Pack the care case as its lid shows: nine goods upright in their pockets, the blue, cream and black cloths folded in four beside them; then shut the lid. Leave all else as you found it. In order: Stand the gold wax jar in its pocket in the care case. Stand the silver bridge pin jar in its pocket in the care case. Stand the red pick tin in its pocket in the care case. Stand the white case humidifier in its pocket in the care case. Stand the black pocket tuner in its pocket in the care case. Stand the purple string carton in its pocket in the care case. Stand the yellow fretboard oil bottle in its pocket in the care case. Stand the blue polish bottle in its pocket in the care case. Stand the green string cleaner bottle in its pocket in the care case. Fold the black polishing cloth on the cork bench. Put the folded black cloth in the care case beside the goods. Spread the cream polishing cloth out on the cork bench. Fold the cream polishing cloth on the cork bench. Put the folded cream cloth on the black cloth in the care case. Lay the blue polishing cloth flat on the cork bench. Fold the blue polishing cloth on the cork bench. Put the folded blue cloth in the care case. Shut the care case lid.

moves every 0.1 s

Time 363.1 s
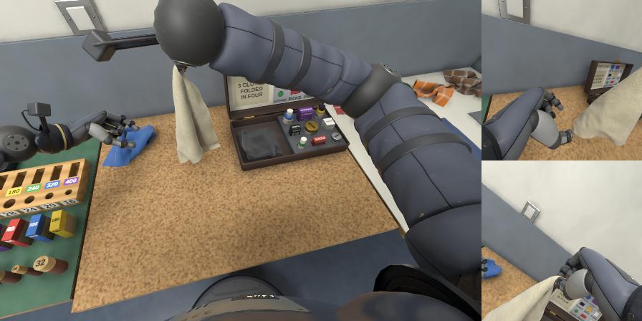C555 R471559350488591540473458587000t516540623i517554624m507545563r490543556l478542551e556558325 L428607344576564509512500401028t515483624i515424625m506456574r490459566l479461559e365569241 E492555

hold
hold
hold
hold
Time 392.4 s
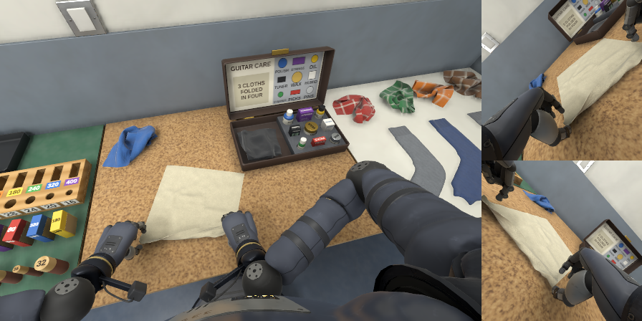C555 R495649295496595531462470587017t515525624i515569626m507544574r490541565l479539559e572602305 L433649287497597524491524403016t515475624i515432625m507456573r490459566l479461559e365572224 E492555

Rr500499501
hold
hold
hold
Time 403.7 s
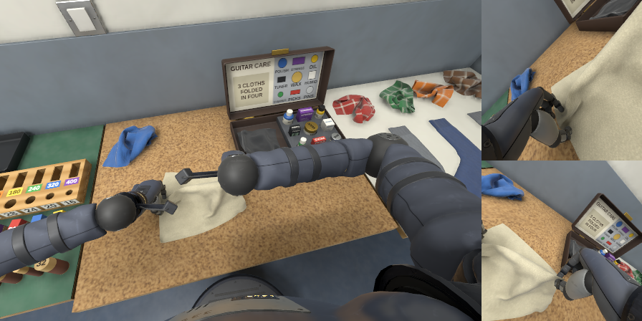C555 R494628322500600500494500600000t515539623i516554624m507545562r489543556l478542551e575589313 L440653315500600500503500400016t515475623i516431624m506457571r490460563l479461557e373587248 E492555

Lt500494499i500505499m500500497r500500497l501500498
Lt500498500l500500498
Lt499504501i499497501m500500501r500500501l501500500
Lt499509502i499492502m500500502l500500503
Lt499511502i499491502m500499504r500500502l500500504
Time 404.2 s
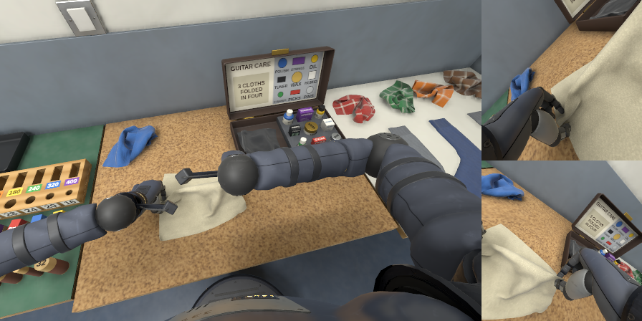C555 R494628322500600500494500600000t515539623i516554624m507545562r489543556l478542551e575589313 L440653315501600500503500400014t515473623i516432624m506457570r490460563l479461556e373587248 E492555

Lt500511501i499491501r500500502
Lt500509501i499493501m500500502r500500502
Lm500500502r500500502l500500501
Lt500505501i500496500
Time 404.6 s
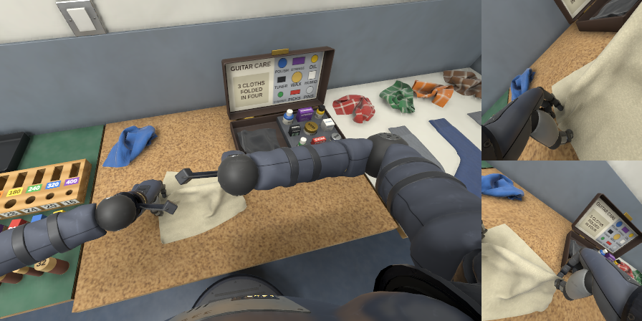C555 R494628322500600500494500600000t515539623i516554624m507545562r489543556l478542551e575589313 L440653315501600500503500400029t515484625i515424626m506456574r490460565l479461559e373587249 E492555

Lt500497500i500503500m500500501
Lt501490499i501509499m500500499r500499499l500500499
Lt501483497i501516497m500500497r500500498l501500497
Lt502477495i503521495r500500497
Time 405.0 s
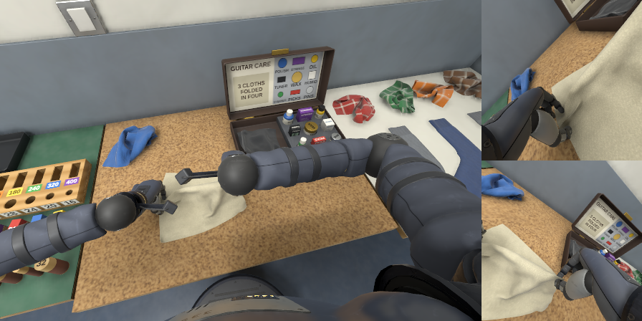C555 R494628322500600500494500600000t515539623i516554624m507545562r489543556l478542551e575589313 L440653315500600500503500400012t515472623i516435624m506456572r490460564l479461558e373587249 E492555

Lt501481495i502517495m500500497r500500497l501499497
Lt501491498i501508498m500500497r500500497
Lt499501501i499498501m500500497r500500497l500500498
Lt499503502i499497502
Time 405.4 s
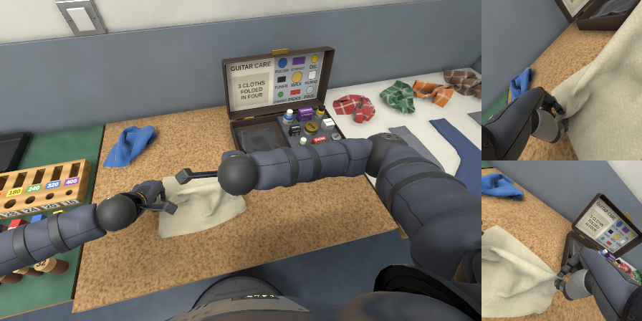C555 R494628322500600500494500600000t515539623i516554624m507545562r489543556l478542551e575589313 L440654315500600500503500400000t516462621i517444622m506456568r490460560l479460555e373587248 E492555

Lt500506502i499494502m500500501r500500501l501500501
Lt500510503i499491503m500500502l500500502
Lt500511503i499490503m500499504r500499505
Lt499510502i498491502m500500502l500500502
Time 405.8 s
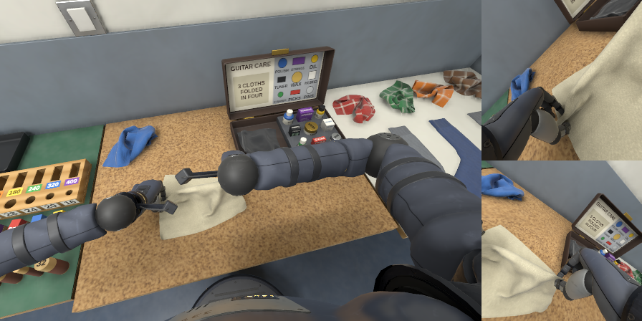C555 R494628322500600500494500600000t515539623i516554624m507545562r489543556l478542551e575589313 L440653315501600500503500400010t516470624i516435625m506456571r490460564l479460557e373587248 E492555

Lt499509501i498493501m500500502l500500502
Li499494501m500500502r500500502
Lt500505500l500500502
Lt500497500i500502500m500501502
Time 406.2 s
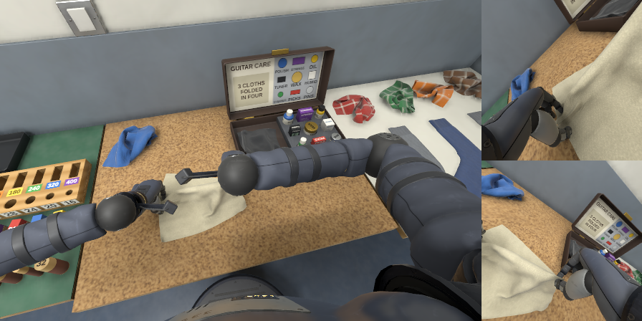C555 R494628322500600500494500600000t515539623i516554624m507545562r489543556l478542551e575589313 L440653315501600500503500400018t515477624i515431626m506456573r490460566l479460559e373587249 E492555

Lt501488498i501510498m500501499r500500499l500500499
Lt502480496i503517495m500500497r500500497l500500497
Lt502478494i503521493m500500497l501500497
Lt502480493i503518493m500500497r500500497l501499498
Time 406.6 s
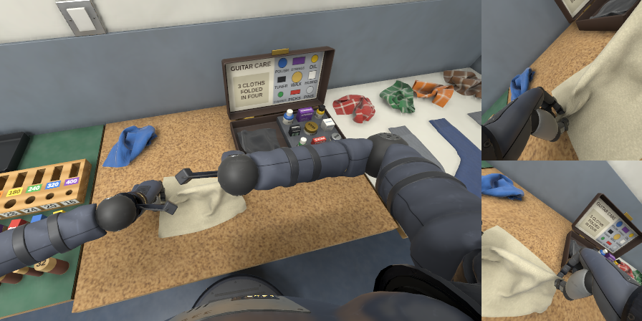C555 R494628322500600500494500600000t515539623i516554624m507545562r489543556l478542551e575589313 L440653315500600500503500400000t516460621i517445622m507456571r491460563l479460557e373587248 E492555

Lt501487495i502512496m500500497r500500497l501499498
Lt502481492i503517492m500500497l500500498
Lt502482492i503517492m500500497r499500497l500500498
Lt502477490i502522489m500500497l500500498
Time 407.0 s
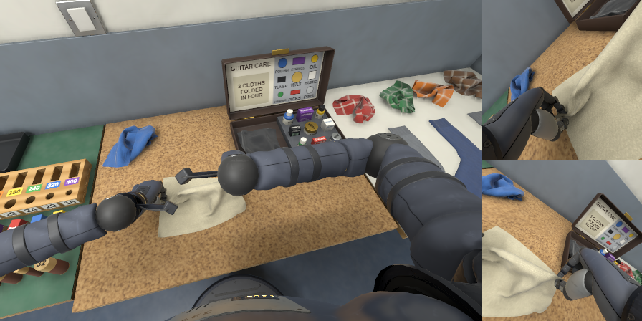C555 R494628322500600500494500600000t515539623i516554624m507545562r489543556l478542551e575589313 L440653315500600500503500400000t516459621i518445623m507456567r490460560l479460554e373587248 E492555

Lm500500497r500500497l500499498
Lt504477489i504524488m500500497r500499497l500499498
Lt504476488i504525487m500499498l500499498
Lm500499498
Lt504475488i504526487r500499499
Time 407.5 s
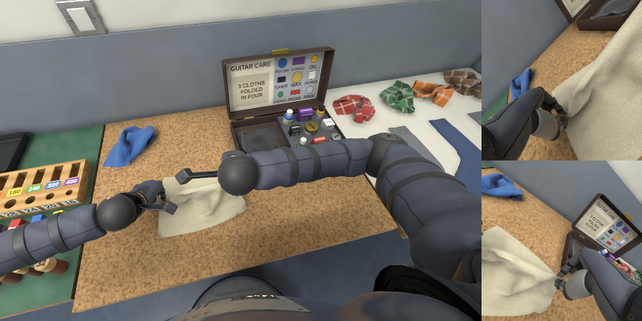C555 R494628322500600500494500600000t515539623i516554624m507545562r489543556l478542551e575589313 L440653315500600500503500400000t515459622i517445623m507455563r490459557l478458551e373587248 E492555

hold
Lr500499499
Lt504473487i504526486r500499499
hold
Li505527486
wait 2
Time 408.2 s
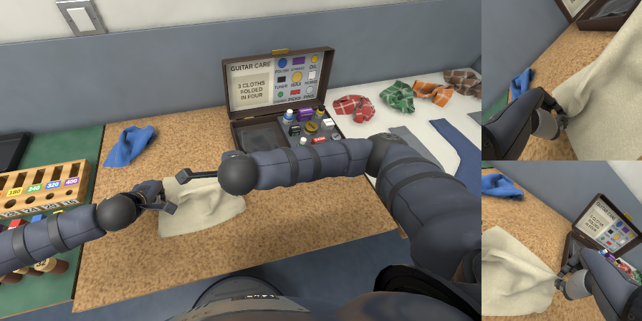C555 R494628322500600500494500600000t515539623i516554624m507545562r489543556l478542551e575589313 L440653315500600500503500400000t514459622i516446624m507455563r490457556l478458551e373587248 E492555

Lt505472486i506527485
hold
R500499500 L499499500e500497503
R500498501 L499494501
R500497502500499500500 L498487502
R499495502500498500500 L497480502
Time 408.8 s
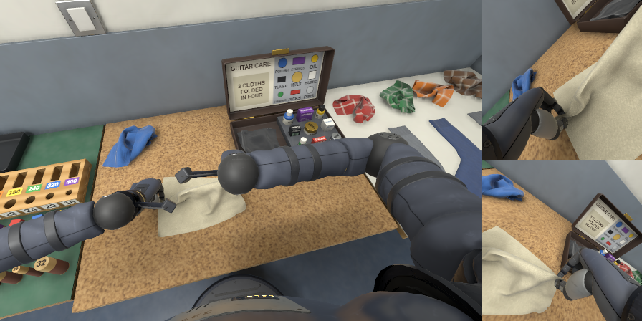C555 R494627322500600500493500600000t515539623i516554624m507545562r489543556l478542551e575588313 L440651316500600500503500400000t514459622i516446624m507455563r490457556l478458551e372585249 E492555

R499493502 L497476502
R499493503500498500500 L497474503
R500494504 L496474503500501500500
R500494504501498500500 L496475503
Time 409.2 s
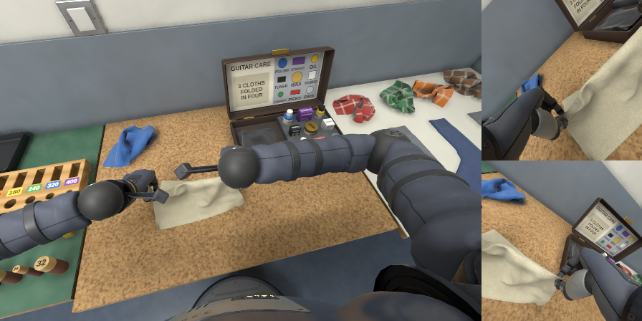C555 R494625324500600500491500600000t516539623i516554624m507545562r489543556l478542551e575587314 L438640317500600500503500400000t514459622i516446624m507455563r490457556l478458551e370580249 E492555

R499492505501498500500 L496476505
R498490509500498500500 L495477509
R497489513500498500500 L494478513
R497488515500497500500 L494479515
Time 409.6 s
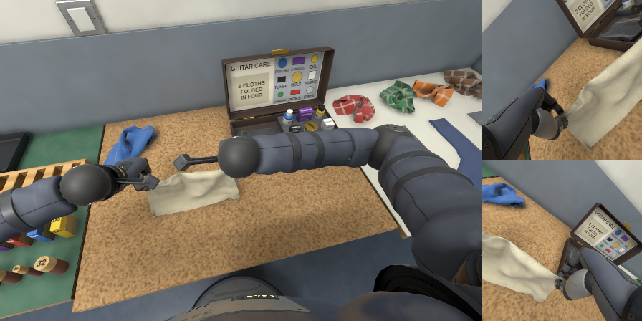C555 R493621328500600500488500599000t516539623i516554624m507545562r489543556l478542551e576584315 L436630320500600500502500400000t514459622i516446624m507455563r490457556l478458551e369576250 E492555

R497488515 L494479515e499488508
R497488515500498500500 L495479514
R497488514500497500500 L494480514
R497488515500497500500 L494480514
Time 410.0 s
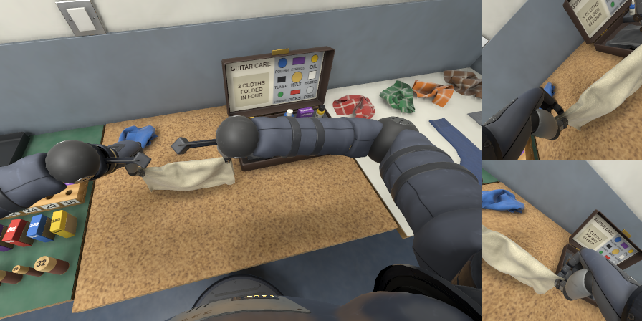C555 R492616334500600500484500599000t516539623i516554624m507545562r489543556l478542551e576581317 L433621327500600500502500400000t514459622i516446624m507455563r490457556l478458551e369572253 E492555

R497490517e500489504 L494482516
R496493520500498500500 L495487520
R496495523500497500500 L495491523
R496495524500497500500 L494492525
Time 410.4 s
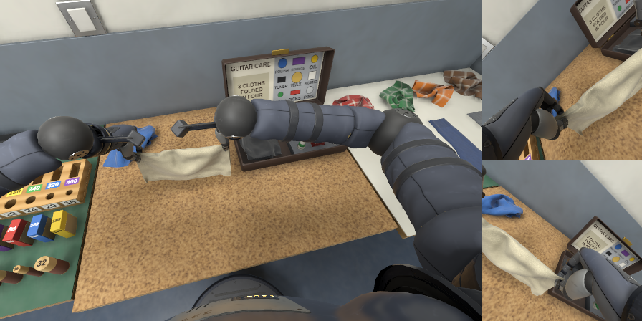C555 R490613342500600500480500598000t516539623i516554624m507545562r489543556l478542551e575577318 L431616335500600500502500400000t514459622i516446624m507455563r490457556l478458551e370570257 E492555

R496495522500498500500 L495493523
R497496517501498501500 L496494517
R498498512 L498496511
hold
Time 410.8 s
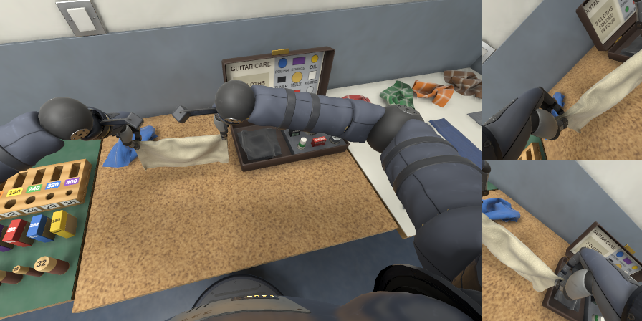C555 R489611350500600500478500597000t516539623i516554624m507545562r489543556l478542551e575575319 L429613342501600500502500400000t514459622i516446624m507455563r490457556l478458551e372570261 E492555

R500499501500500500500 L500499501
hold
hold
hold
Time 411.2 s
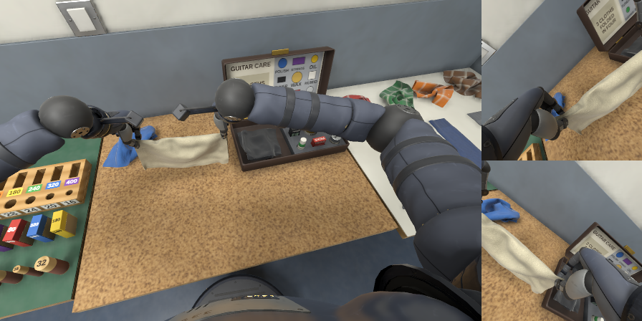C555 R489611350500600500478500597000t516539623i516554624m507545562r489543556l478542551e575575319 L429613343500600500502500400000t514459622i516446624m507455563r490457556l478458551e372570261 E492555

hold
R500504502501499500500 L500504502501501501500
R500508505 L499508505
R500512508502499500500 L498512508502501500500
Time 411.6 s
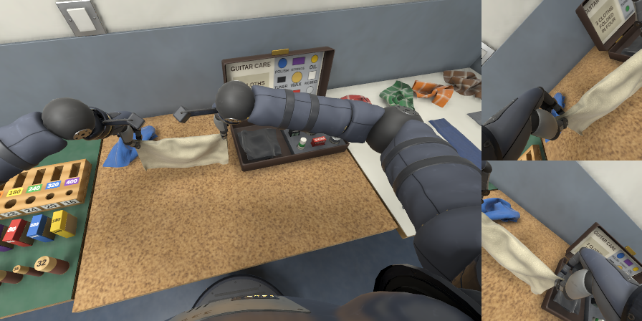C555 R489613351500600501477499597000t516539623i516554624m507545562r489543556l478542551e575576319 L429615344500600501502501400000t514459622i516446624m507455563r490457556l478458551e372571262 E492555

R500515510503498500500 L497515510503502500500
R500517511504498500500 L497517510504502501500
R500517510504499501500e503504498 L497517509504501501500
R501516503504499501500e504505497 L498516503504501500500
